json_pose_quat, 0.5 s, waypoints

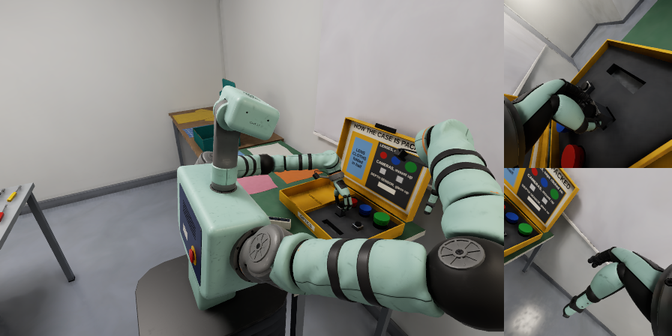R 485 -283 1181, 0 0 -100, 100 0 0, 81, tips 13 -10 103, 18 89 104, 3 90 105. L 597 124 878, 2 -5 -100, -1 100 -5, 25, tips 12 -20 104, 18 -57 105, 3 -58 105. Base. Camera -116 -555 1556, 36 81 -46, 90 -43 -4
{"right": {"position": [0.485, -0.283, 1.181], "rotation": [0.002, -0.707, -0.707, 0.001], "gripper": 0.081, "thumb": [0.013, -0.010, 0.103], "index": [0.018, 0.089, 0.104], "middle": [0.003, 0.090, 0.105]}, "left": {"position": [0.597, 0.124, 0.878], "rotation": [0.008, -0.004, 1.000, -0.024], "gripper": 0.025, "thumb": [0.012, -0.020, 0.104], "index": [0.018, -0.057, 0.105], "middle": [0.003, -0.058, 0.105]}, "base": [0.000, 0.000, 0.000]}

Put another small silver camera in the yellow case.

{"right": {"position": [0.484, -0.283, 1.181], "rotation": [0.001, -0.707, -0.707, 0.000]}, "left": {"position": [0.597, 0.124, 0.863], "gripper": 0.011, "thumb": [0.014, -0.035, 0.101], "index": [0.017, -0.048, 0.103], "middle": [0.003, -0.052, 0.104]}}
